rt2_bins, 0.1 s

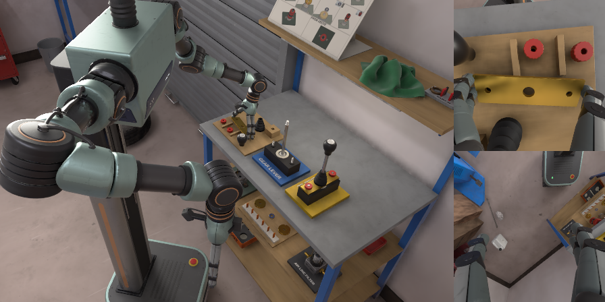R 394 -408 380, 0 0 -100, 0 100 0, 126, tips 0 -75 146, 12 74 147, -12 74 147. L 304 497 22, -24 -19 -95, -59 80 -1, 126, tips 0 87 138, 12 -87 138, -12 -87 139. Base. Camera 495 -892 1152, -13 72 -68, 98 20 2

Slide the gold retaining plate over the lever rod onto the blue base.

0 128 128 128 128 128 128 0 128 128 128 128 128 128 128 128 128 129 130 128 128 128 114 0 128 128 128 128 128 128 128 128 128 128 128 128
